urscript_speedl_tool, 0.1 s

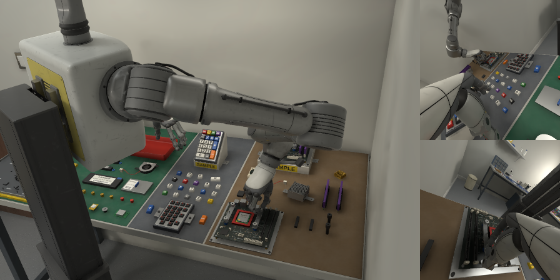R 102 844 976, -1 100 -1, -73 -2 -68, 0, tips 18 40 121, 19 63 123, 7 48 68, -11 46 61. L -215 747 1274, 1 100 0, -76 0 65, 104, tips 9 10 133, 25 -112 135, 7 -113 135, -11 -113 131. Base. Camera 880, -4 51 86, 100 7 0

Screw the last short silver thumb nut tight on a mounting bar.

speedl(in_tool([0.005, -0.007, 0.000, 0.00, -0.03, 1.99]), a=5) # right
rq_move(254) # right
set_thumb([0.000, 0.000, 0.000]) # right
set_index([0.000, 0.000, 0.000]) # right
set_middle([0.000, 0.000, 0.000]) # right
set_ring([0.000, 0.000, 0.000]) # right
speedl(in_tool([0.000, 0.000, 0.000, 0.00, 0.00, 0.00]), a=5) # left
rq_move(0) # left
set_thumb([0.000, 0.000, 0.000]) # left
set_index([0.000, 0.000, 0.000]) # left
set_middle([0.000, 0.000, 0.000]) # left
set_ring([0.000, 0.000, 0.000]) # left
set_base([0.000, 0.000, 0.00])
